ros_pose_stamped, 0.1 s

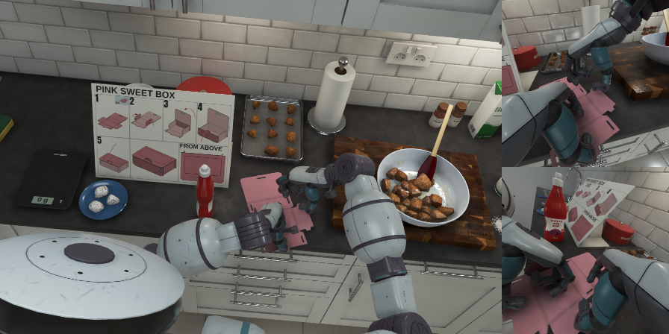R 691 -266 943, -21 12 -97, 51 86 0, 25, tips 24 26 134, 25 90 135, 8 54 93. L 593 -255 912, 3 -41 -91, -97 -22 6, 25, tips 24 -26 134, 25 -89 134, 8 -54 93. Camera -104 -209 2121, 60 7 -79, 20 -98 7
right_pose: {position: {x: 0.6912, y: -0.2660, z: 0.9428}, orientation: {x: -0.261, y: -0.958, z: -0.031, w: 0.117}}
right_gripper: {position: 0.0252}
right_thumb: {thumb_x: 0.0243, thumb_y: 0.0265, thumb_z: 0.1336}
right_index: {index_x: 0.0247, index_y: 0.0898, index_z: 0.1351}
right_middle: {middle_x: 0.0084, middle_y: 0.0544, middle_z: 0.0927}
left_pose: {position: {x: 0.5935, y: -0.2546, z: 0.9118}, orientation: {x: 0.766, y: -0.607, z: 0.144, w: 0.154}}
left_gripper: {position: 0.0247}
left_thumb: {thumb_x: 0.0240, thumb_y: -0.0263, thumb_z: 0.1337}
left_index: {index_x: 0.0252, index_y: -0.0886, index_z: 0.1343}
left_middle: {middle_x: 0.0085, middle_y: -0.0543, middle_z: 0.0929}

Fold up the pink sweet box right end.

right_pose: {position: {x: 0.6918, y: -0.2661, z: 0.9426}, orientation: {x: -0.261, y: -0.958, z: -0.031, w: 0.118}}
right_gripper: {position: 0.0254}
right_thumb: {thumb_x: 0.0241, thumb_y: 0.0265, thumb_z: 0.1337}
right_index: {index_x: 0.0245, index_y: 0.0896, index_z: 0.1350}
right_middle: {middle_x: 0.0091, middle_y: 0.0544, middle_z: 0.0929}
left_pose: {position: {x: 0.5925, y: -0.2545, z: 0.9056}, orientation: {x: 0.768, y: -0.605, z: 0.138, w: 0.158}}
left_gripper: {position: 0.0265}
left_thumb: {thumb_x: 0.0239, thumb_y: -0.0259, thumb_z: 0.1344}
left_index: {index_x: 0.0235, index_y: -0.0917, index_z: 0.1372}
left_middle: {middle_x: 0.0085, middle_y: -0.0539, middle_z: 0.0935}
